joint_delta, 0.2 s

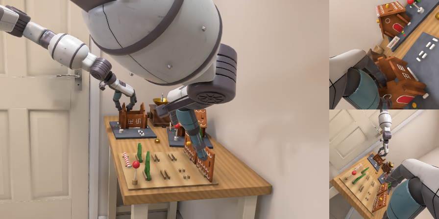R joints -38 114 36 108 -11 37 61, 635 -261 260, 33 34 -88, -12 94 32, 119, tips 21 -14 152, 30 130 154, 6 130 155. L joints 104 87 -111 106 30 -42 43, 624 649 115, 6 43 -90, -100 5 -4, 23, tips 21 -36 153, 30 -79 155, 6 -79 154. Torso joints 502. Base. Camera 371 -930 480, 28 93 -22, 96 -27 6

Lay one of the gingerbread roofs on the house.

Rt500500500i500500500m500500500 L503503505504508496491500t500501500i500500500m500500500 B500500500
